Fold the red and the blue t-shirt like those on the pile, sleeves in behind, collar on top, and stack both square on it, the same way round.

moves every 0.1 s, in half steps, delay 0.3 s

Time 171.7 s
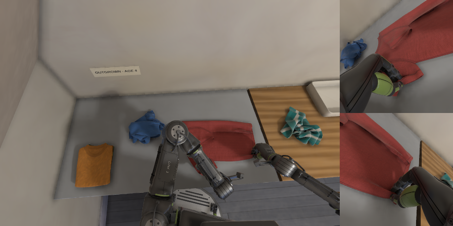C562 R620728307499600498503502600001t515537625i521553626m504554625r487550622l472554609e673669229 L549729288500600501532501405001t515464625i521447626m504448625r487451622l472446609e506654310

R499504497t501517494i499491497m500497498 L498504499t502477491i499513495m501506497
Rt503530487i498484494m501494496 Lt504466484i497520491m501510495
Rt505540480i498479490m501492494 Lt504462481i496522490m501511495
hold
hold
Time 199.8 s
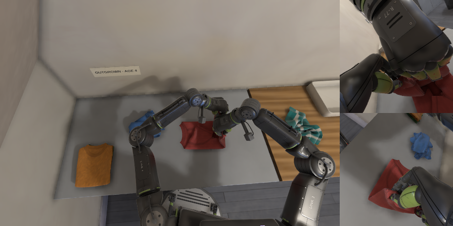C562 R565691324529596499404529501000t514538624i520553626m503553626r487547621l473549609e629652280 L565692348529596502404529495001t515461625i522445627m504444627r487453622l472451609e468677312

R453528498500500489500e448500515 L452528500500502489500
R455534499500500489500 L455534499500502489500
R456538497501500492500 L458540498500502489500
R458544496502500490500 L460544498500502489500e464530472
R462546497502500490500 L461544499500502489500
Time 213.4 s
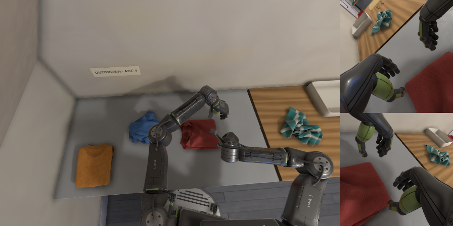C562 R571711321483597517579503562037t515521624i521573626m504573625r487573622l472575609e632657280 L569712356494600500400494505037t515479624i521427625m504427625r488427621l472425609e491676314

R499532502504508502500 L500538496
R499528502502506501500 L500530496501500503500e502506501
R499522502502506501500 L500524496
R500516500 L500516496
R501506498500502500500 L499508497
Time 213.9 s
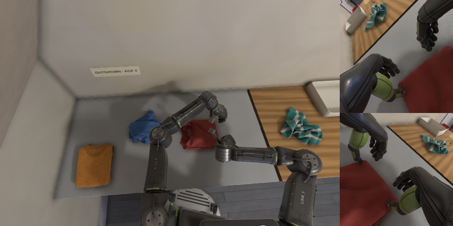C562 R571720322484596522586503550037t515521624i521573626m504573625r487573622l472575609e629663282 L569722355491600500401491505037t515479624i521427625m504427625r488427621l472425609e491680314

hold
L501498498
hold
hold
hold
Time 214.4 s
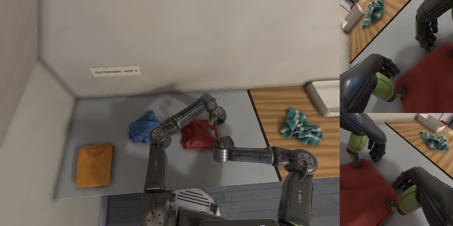C562 R571724323484596523588503548037t515521624i521573626m504573625r487573622l472575609e628666283 L569726354490599501401490505037t515479624i521427625m504427625r488427621l472425609e490681314

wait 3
R498500499 L499500497
R498502499 L499502497
R498504499 L498504499
R500504500 L498504499
R500504500 L501504498
R498502499 L501504498
R498502499 L499504497
R498502499 L499504497
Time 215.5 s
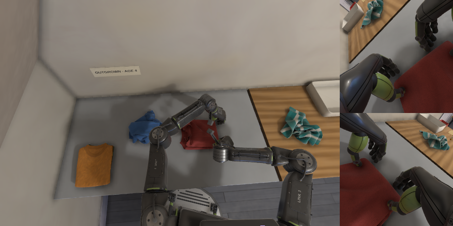C562 R571725323484596522588503548037t515521624i521573626m504573625r487573622l472575609e628666283 L569728354490599500401490505037t515479624i521427625m504427625r488427621l472425609e490682314

R498502499t500501500 L498504499
R500502500 L498504499
R501502498 L499504497
L499504497
hold
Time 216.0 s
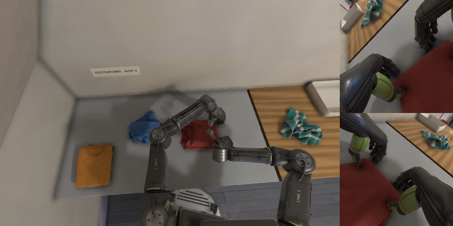C562 R570726323484596523588503548037t515521624i521573626m504573625r487573622l472575609e627667284 L569729354490599501401490505037t515479624i521427625m504427625r488427621l472425609e490683314

R500502500t499500500 L498504499
hold
R498502499
Lt500501501
hold
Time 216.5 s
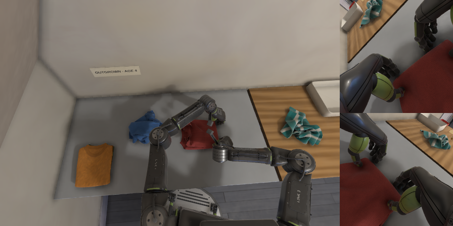C562 R571727324484596523588503548037t515521624i521573626m504573625r487573622l472575609e627667284 L569729354490599501401490505036t515479624i521427625m504427625r488427621l472425609e490683314

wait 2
L498506499
R500500500500500500500t500505500i500494500m500495500r500495500l500495500 Lt500494500i500505500m500505500r500505500l500505500
R499502497499500502500 L496504498499500502500
R497502497498500504500i500494500m500495500r500495500l500495500 L494504498498500504500i500505500m500505500r500505500l500505500
R497502497498500504500t500505500i500494500m500495500r500495500l500495500 L496506498t500493499i500505500m500505500r500505500l500505500
R497502497i500494500m500495500r500495500l500495500 L496504498i500505500m500505500r500505500l500505500
R494502498t500504500i500493500m500495500r500495500l500495500 L494504500t500494500i500505500m500505500r500505500l500505500
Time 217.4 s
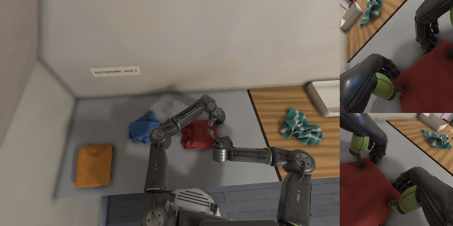C562 R570727323483596522588505548029t515524624i521568626m504569625r487569622l472571609e628668284 L568729354489599501401488505029t515475625i521432625m504431625r488431621l472430609e491683314

R494502498t500505500i500493500m500495500r500495500l500495500 L494504500t500499500i500506500m500505500r500505500l500506500
R495502496t500505500i500493499m500495500r500495500l500495500 Li500506500m500505500r500505500l500506500
R495502496t500505500i500492499m500495500r500495500l500495500 L494504500i500506500m500505500r500505500l500506500
R495504496t499506500i500492499m500495500r500495500l501495500 Li500507500m500505500r500505500l500506500
R493504495t499506500m500495500r500495500l501495500 L492504499i500507500m500505500r500505500l500506500
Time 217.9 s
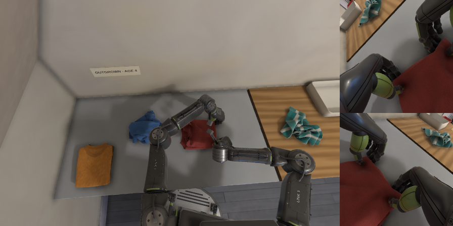C562 R569727323482596522588506548018t515528625i521560626m504561625r487562622l472563609e627668284 L567729354488599500401488505019t515472625i521438626m504438625r488439622l472437609e490683314

Rt499507499i499492499m500495500r500495500l500495500 L492504499i500508499m500505500r500505500l501506500
R493504495t499508499i499492498m500494499r500494500l500495500 L491504501i500509499m500506500r500505500l501506500
R493504495t499503499i499491498m500494499r500494500l500495500 L491504501i500509498m500506500r500505500l500506500
R493504495t499503499i500496499m500493499r500494500l500495500 Lm500507499r500505500
Rl500495500 Lt500494500i499504499m500502499r500505500
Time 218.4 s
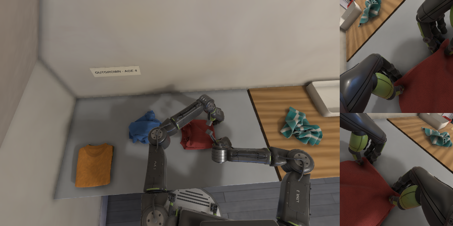C562 R568727323482596522588506547008t516532625i521555627m504555626r487554622l472556609e627668284 L567729354488599500401488505013t515473625i521445627m504445626r488446622l472446610e489683314

Rt499506499i499495499m500498499 L496504500t501480495i499510496m500505497
Rt500519494i498488495m500496497r500498499 Lt503467489i498516493m501508495
Rt502531487i498481492m501492495 Lt504461483i497520490m501511494
Rt503538482i498477490m501490494 Lt504464485
Rt503536483 Lt504466485
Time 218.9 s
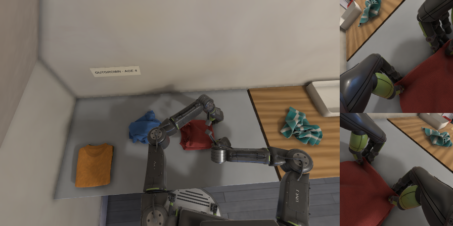C562 R567727322482596522588506547006t517532625i521553627m504552626r487548622l472549609e626668284 L566729354488599500401488505005t515471625i521452625m504449626r487453622l472452610e488683314

Lt504466485m502512494
Rt503536483m501489495 Lm502513494
Lt504466485
hold
Ri498476489
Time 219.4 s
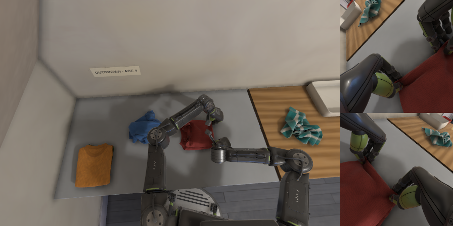C562 R567727322482596522588506548003t517535625i521553626m504552626r487547621l472549609e626668284 L566729354488599500401488505002t515467624i522451625m504449626r487453622l472452610e488683314

Rt503537482
Lt503466484
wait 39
R497496497 L496498500
R497488497 L494488500
R495476496501500498500 L492476499501498498500
R493466495502500496500 L492464499502498496500
R489456495 L487454499502500496500
R489448495502500496500e487464501 L486446498502500496500
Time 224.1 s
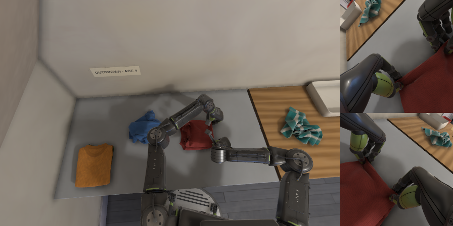C562 R567726322482596522588506548002t517535625i521553626m505552626r487547621l472549609e626668284 L565728354488599500401488505001t516466624i522451625m509450626r487453622l472452610e488682314

R486442496502500496500e481442499 L486440498500500496500
R484438496502500496500e477422493 L481434499500500496500
R482436497502498496500e474422489 L477432499500498494500
R478434495502496496500e471426486 L473432497500496494500
R474434496502496496500e468432484 L468432498500496494500
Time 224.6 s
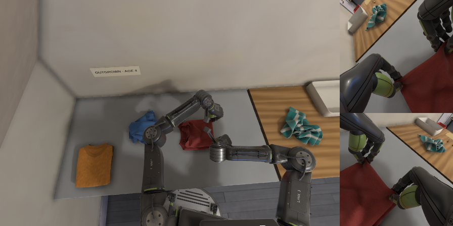C562 R564714322485596523588503548002t517535625i521553626m505552626r487547621l472549609e622659285 L562716354491600501400491504001t516466624i522451625m509450626r487453622l472452610e484678314

R469436496502496496500e467444486 L466434499500496494500
R469436496502496496500e465444481 L464436498500496494500
R471436497504496495500e465446479 L464434498501494492500
R475436498504494495500e471450477 L465434496499494493500
R481434499502494496500e475446472 L468432500499496493500
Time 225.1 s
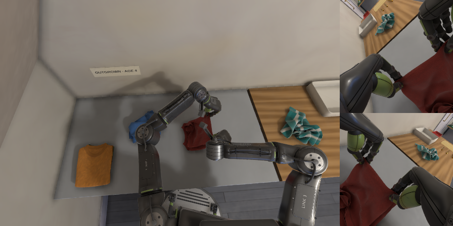C562 R559699321487596524587499550002t517535625i521553626m505552626r487547621l472549609e614640281 L556701354496600501400496502001t516466624i522450625m509449627r487453622l472452610e476671313

R489434500502492494500e484452470 L471432501501492492500
R494432500505490493500 L474430500501490492500
R496432500505488493500 L477428499499488491500
R498430504505486493500 L482428501499486491500
R503432508506482496500 L490432502501482492500
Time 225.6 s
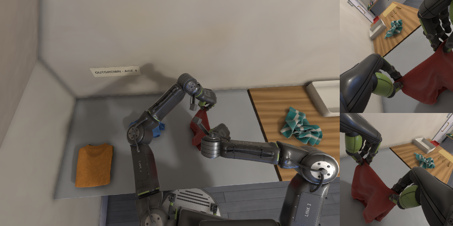C562 R551680321490596526583494555002t517535625i521553626m505552626r487547621l472549609e607625274 L546682355504600501400504496001t516466624i522450625m509449627r487453622l472452610e469665312

R510438508506480496500 L497436503503480493500e492466492
R520444508504480495500 L501442503502480494500
R527450509503482497500 L504450502500482494500
R528458510503484499500 L506460500500484494500
R525466508503486499500 L506466500502488496500
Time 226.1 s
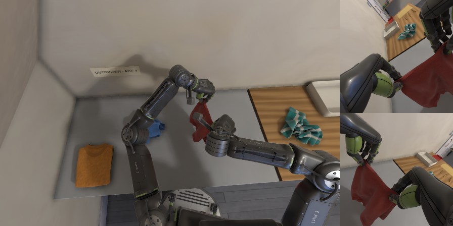C562 R551664323492595529575487565002t518535625i521553626m505552626r487547621l472549609e609620269 L542666355511599502402511483001t515466624i522450625m509449627r487453622l472452610e466658310

R522474505503490499500e521494485 L506474500502490496500
R516480502503494499500 L506480500501492498500
Rm500489494
R503496497
L501498498
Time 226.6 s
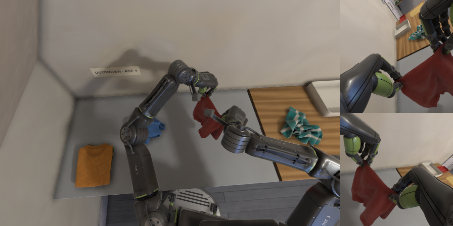C562 R557653326490595530564484575002t518536625i521553626m505551626r487547621l472549609e617618265 L544655357515599505406516469001t515465624i522451625m509449627r487453622l472452610e466653309

hold
hold
R502498496500498500500
hold
hold
